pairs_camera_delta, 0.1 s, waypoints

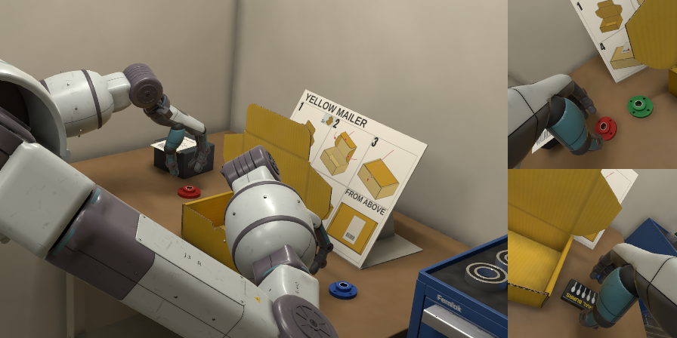R 73 192 1676, -7 92 37, 88 -12 47, 68, tips 21 13 153, 30 102 155, 6 102 155. L -168 -6 2083, -5 92 39, -76 22 -62, 44, tips 22 -26 153, 30 -91 155, 6 -90 154. Base. Camera 873, 7 -92 -38

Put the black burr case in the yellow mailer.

R: position x=-1 y=+7 z=+8 grip=-1 thumb thumb_x=+0 thumb_y=+0 thumb_z=+0 index index_x=+0 index_y=+1 index_z=+0 middle middle_x=+0 middle_y=+0 middle_z=+0 | L: grip=-1 thumb thumb_x=+0 thumb_y=+0 thumb_z=+0 index index_x=+0 index_y=+1 index_z=-1 middle middle_x=+0 middle_y=-1 middle_z=+0 | base forward=+0 left=+0 turn_left=+0.0
